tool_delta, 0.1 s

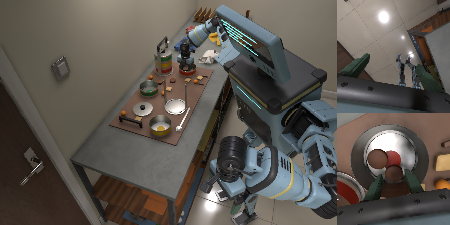R 84 1035 1519, 0 100 0, 86 -1 -51, 51. L 142 719 376, 0 100 0, -40 0 92, 110. Base. Camera 1077, -3 69 72, 100 4 0

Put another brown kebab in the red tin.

R498501469 L500499500
